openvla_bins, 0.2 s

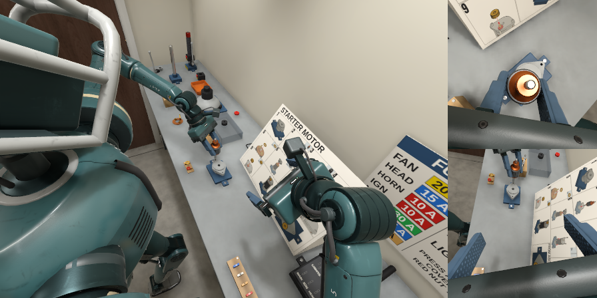R 107 67 443, -24 -5 97, 77 -61 16, 110. L -32 -1 778, 48 78 41, -48 62 -62, 39. Base. Camera 673, 3 -70 -71

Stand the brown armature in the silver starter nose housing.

128 128 128 128 128 128 255 135 139 120 128 128 128 0 128 128 128
